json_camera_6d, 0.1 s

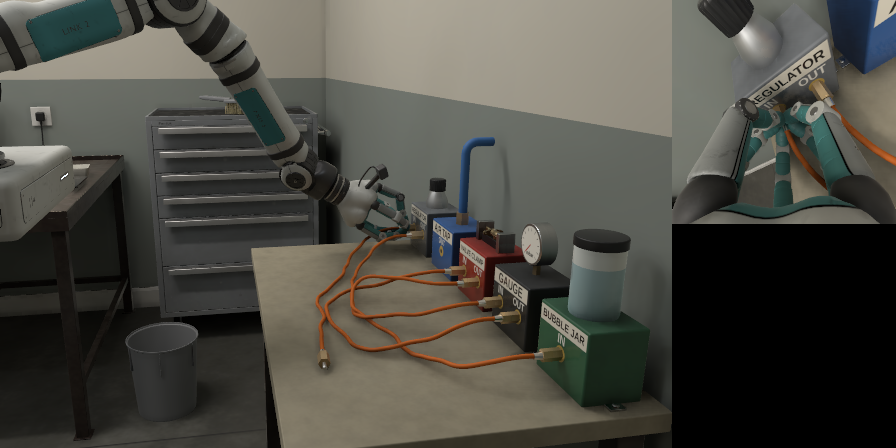R 139 6 1298, 84 46 27, -51 85 13, 7, tips 0 -10 140, 11 -4 143, 9 8 143, -9 9 143, -11 -4 143. Base. Camera 384, 0 -97 -26
{"arm": {"position": [0.139, 0.006, 1.298], "rotation": [0.172, 0.243, -0.955, -0.507, 0.853, 0.126], "gripper": 0.007, "thumb": [0.000, -0.010, 0.140], "index": [0.011, -0.004, 0.143], "middle": [0.009, 0.008, 0.143], "ring": [-0.009, 0.009, 0.143], "little": [-0.011, -0.004, 0.143]}, "base": [0.000, 0.000, 0.000]}

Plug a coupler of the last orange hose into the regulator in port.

{"arm": {"position": [0.138, 0.005, 1.297], "rotation": [0.171, 0.244, -0.955, -0.509, 0.852, 0.126], "gripper": 0.040, "thumb": [0.000, -0.029, 0.148], "index": [0.028, -0.009, 0.147], "middle": [0.017, 0.024, 0.147], "ring": [-0.017, 0.024, 0.147], "little": [-0.028, -0.009, 0.147]}, "base": [0.000, 0.000, 0.000]}
